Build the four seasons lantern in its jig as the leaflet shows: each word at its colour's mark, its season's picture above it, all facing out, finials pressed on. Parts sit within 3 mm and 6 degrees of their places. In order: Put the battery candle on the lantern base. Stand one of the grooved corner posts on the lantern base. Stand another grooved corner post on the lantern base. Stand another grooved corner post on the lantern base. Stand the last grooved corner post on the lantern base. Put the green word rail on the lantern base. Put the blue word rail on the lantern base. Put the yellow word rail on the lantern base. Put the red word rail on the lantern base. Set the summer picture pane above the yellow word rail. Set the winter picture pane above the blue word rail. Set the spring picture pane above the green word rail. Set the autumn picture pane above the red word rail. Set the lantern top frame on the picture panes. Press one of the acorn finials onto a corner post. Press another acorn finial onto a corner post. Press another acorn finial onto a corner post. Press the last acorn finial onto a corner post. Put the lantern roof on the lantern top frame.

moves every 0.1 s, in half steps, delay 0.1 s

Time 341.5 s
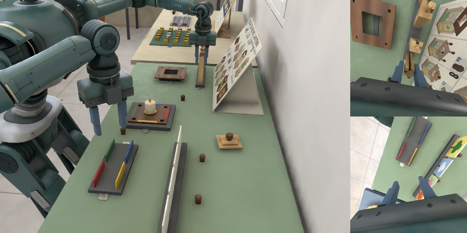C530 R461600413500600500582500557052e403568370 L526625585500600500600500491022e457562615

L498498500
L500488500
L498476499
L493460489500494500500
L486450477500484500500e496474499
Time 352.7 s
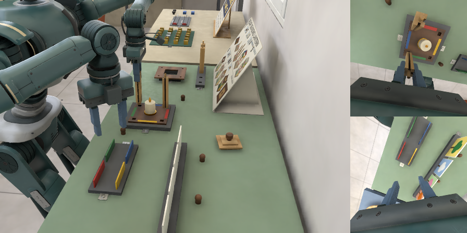C530 R461600413500600500582500557052e403568370 L464619526500600500491500400020e466554601

L502500500
hold
L500502500
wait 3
L501502504
L501506506502502500500
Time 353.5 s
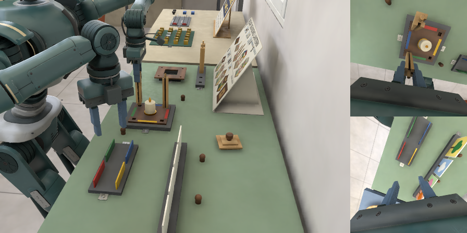C530 R461600413500600500582500557052e403568370 L465620526500600500491500400020e466554601

hold
L498502500
hold
hold
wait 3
L502504500
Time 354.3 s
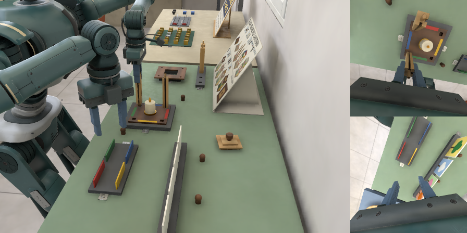C530 R461600413500600500582500557052e403568370 L465620527500600501490501400020e466555601

L501508498
L501510498
L500512500
L500512500
L500510500
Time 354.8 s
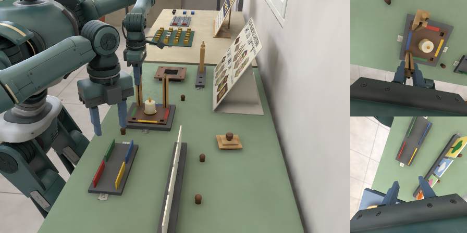C530 R461600413500600500582500557052e403568370 L465622526500600501490501400020e466556601

L500506500
hold
hold
L500504500500500500515
hold
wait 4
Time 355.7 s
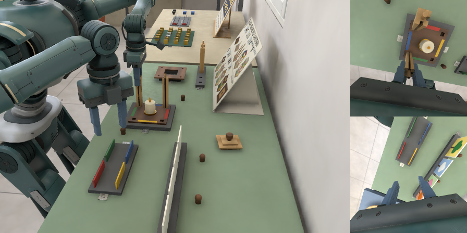C530 R461600413500600500582500557052e403568370 L465624526501600501490501400020e466556601

L500502500
hold
L500492500
L500484500
L500466500
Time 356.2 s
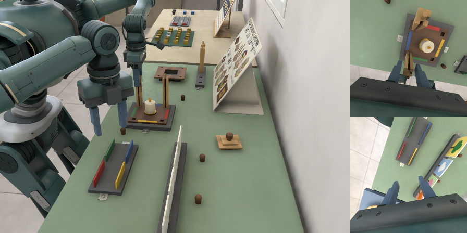C530 R461600413500600500582500557052e403568370 L465623526501600501490501400035e466556601

L500444500e489468505
L505430503500496500500e483462508
L509428512500494502500e479468514
L521446526500486502500
L534474545500476500500
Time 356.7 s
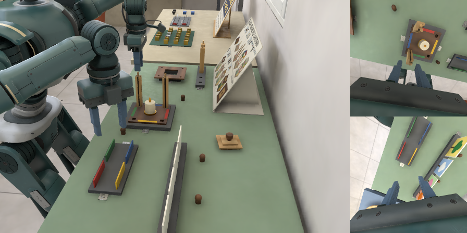C530 R461600413500600500582500557052e403568370 L466607528500600500494500400035e463549603

L549494564500466500500
L558504578500460500500
L564506585500456500500
L565508587500454500500e458518545
L565508587502452500500
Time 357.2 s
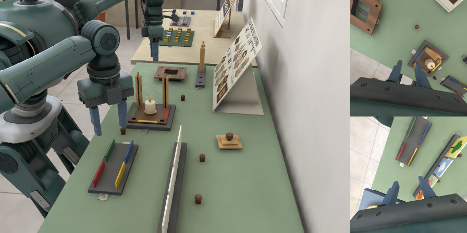C530 R461600413500600500582500557052e404569370 L481606547500600500528500404035e453554616

L565506587502452500500
L567508587502454500500
L567508587500454498500
L567506587500454498500
L567506587502454500500
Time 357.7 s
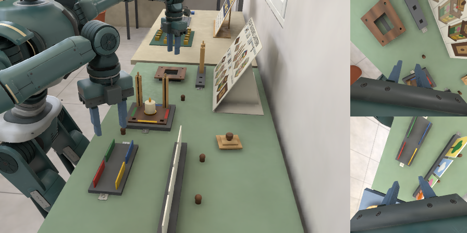C530 R461600413500600500582500557052e403568370 L498608571500600499567500425035e445558624

L567508587502454500500e500500500
L567508587502454500500e503498497
L567504587501454498500e514498490
L567506587501454498500
L564506583501456498500
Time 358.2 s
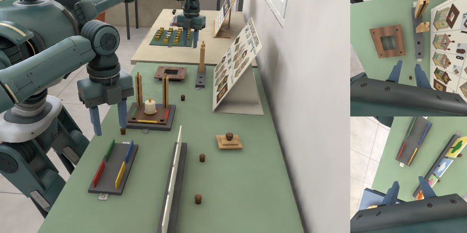C530 R461600413500600500582500557052e403568370 L516610595500600500592500460035e445559624

L560506576502460500500
L550506560502468500500
L537510540501478498500
L522512523501488498500
L511510510500494498500
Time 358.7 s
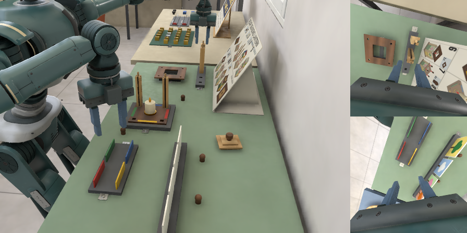C530 R461600413500600500582500557052e403568370 L528612611500600500599500489035e453560618

L502508501
L500506500
hold
L502502500
hold
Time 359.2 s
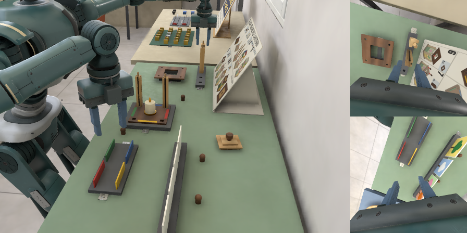C530 R461600413500600500582500557052e403568370 L529614612500600500600500491035e453561618

hold
L500500498
hold
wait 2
L500510500
L500522500
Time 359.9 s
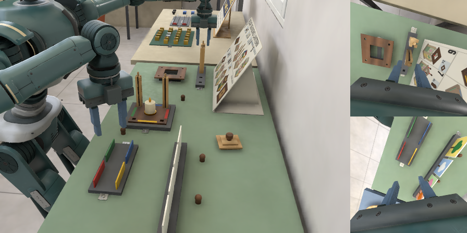C530 R461600413500600500582500557052e403568370 L529614612500600500600500491035e453561618

L498538500
L498548500
L500542500
L500528500
L500512500
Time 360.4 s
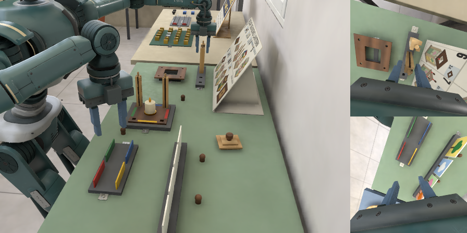C530 R461600413500600500582500557052e403568370 L529623612500600500600500491035e453565618

hold
L500500502
L500500500500500500466
hold
L500500500
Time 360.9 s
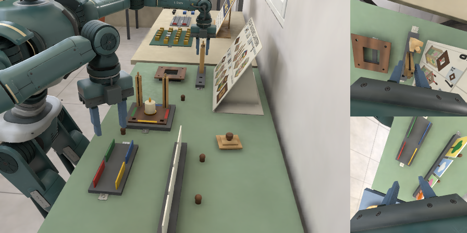C530 R461600413500600500582500557052e403568370 L529625612500600500600500491026e453565618

hold
L500498500
L500490500
L500476498
L494458491
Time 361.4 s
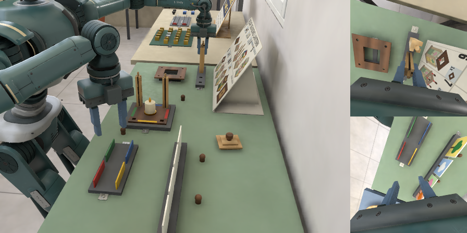C530 R461600413500600500582500557052e403568370 L529624612500600500600500491020e453565618

L486448479
L475454457e484476510
L464470437e479478514
L452480421
L445482413
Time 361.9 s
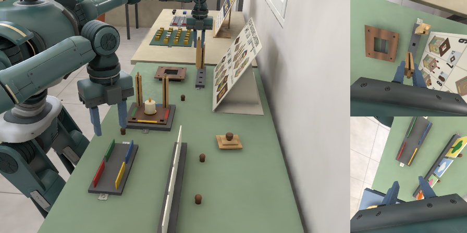C530 R461600413500600500582500557052e404568370 L523613601501600500600499491020e450560621

L444482409
L444482407
L444482407
L444480407
L444480407e513478485
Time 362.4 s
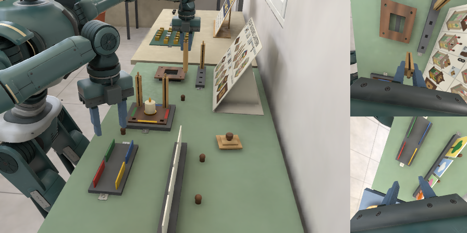C530 R461600413500600500582500557052e404568370 L508608577501600500600499491020e447558622

L444482407
L444482409
L444482409
L446480408
L444482407e532468455
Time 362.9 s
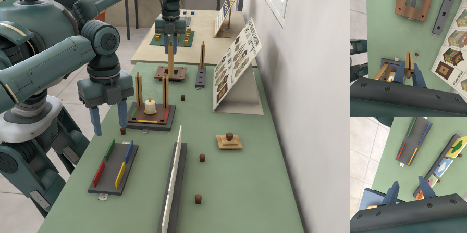C530 R461600413500600500582500557052e404568370 L494604554501600500600499491020e451553617

L444482409e533464449
L444480409
L446480408
L446482408
L444490409500500500500e530468422
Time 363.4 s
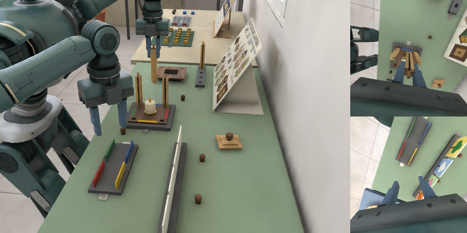C530 R461600413500600500582500557052e403568370 L478598527500600500600500491020e461544603

L445502411e527470417
L450526415e527482417
L457550426
L469570448
L482578469
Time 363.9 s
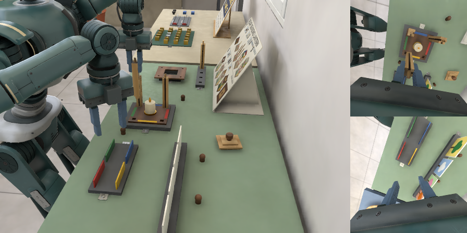C530 R461600413500600500582500557052e403568370 L464605504500600501600500491020e469538581

L493568487
L497548497
L498528499
L500518500
hold
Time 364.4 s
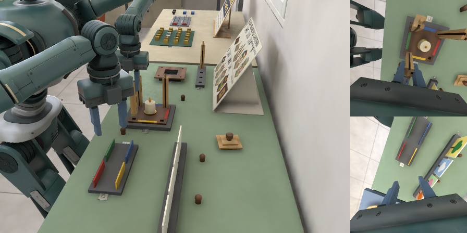C530 R461600413500600500582500557052e403568370 L462618502500600500600500491020e473545574

L500504500
L500502500
hold
hold
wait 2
L498504499
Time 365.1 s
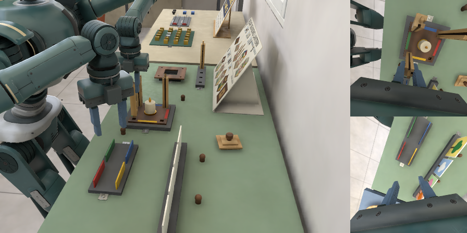C530 R461600413500600500582500557052e403568370 L462619502500600500600500491020e473545574

L495508497498500500500
hold
L500502500
hold
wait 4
L500504500
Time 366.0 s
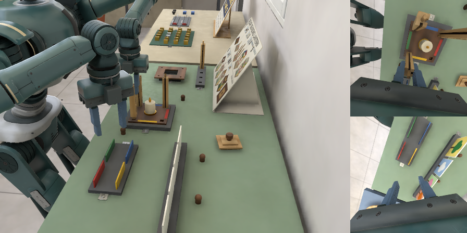C530 R461600413500600500582500557052e403568370 L462621501500600500600500491020e474546574

L500508500
L498510500
L500512500
L500512500
L500510498
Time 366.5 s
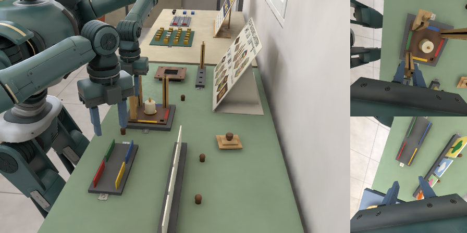C530 R461600413500600500582500557052e403568370 L462623501500600499600500491020e474547574

L498506499e499496494
hold
hold
hold
L500504500500500502515
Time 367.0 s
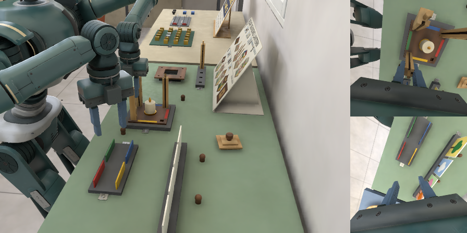C530 R461600413500600500582500557052e403568370 L462624501500600500600500491020e474547573

hold
hold
hold
L500492500
L500482500
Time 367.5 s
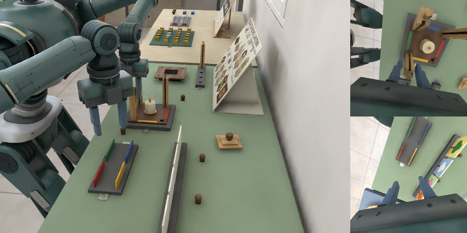C530 R461600413500600500582500557052e404568370 L462624501500600500600500491035e474547573

L500466500
L500444500
L503436503500498500500
L506442509500494500500
L512460524500484500500
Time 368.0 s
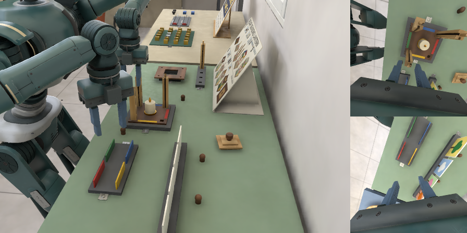C530 R461600413500600500582500557052e404568370 L462612502500600500600500492035e472542575

L523482542500470500500
L534498564500454500500
L545502582500440500500e471502581
L549502591500434500500e462502588
L550504595500430500500
